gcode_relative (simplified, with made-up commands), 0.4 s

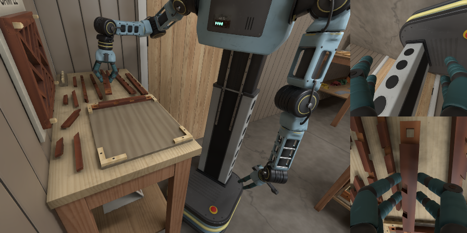R 324 -484 929, 12 -7 -99, -87 48 -14, 21, tips 19 -17 131, 19 20 131, -19 19 131, -19 -18 131. L 26 231 518, -51 -32 -80, 84 -37 -39, 112, tips 19 66 131, 19 -66 131, -19 -66 131, -19 66 131. Base. Camera 760 237 1220, -70 -49 -52, -60 80 6

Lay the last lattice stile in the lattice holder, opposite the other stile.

T1 G91 G1 X29.0 Y107.4 Z3.1 A0.8 B-0.2 C-20.1 S5.8
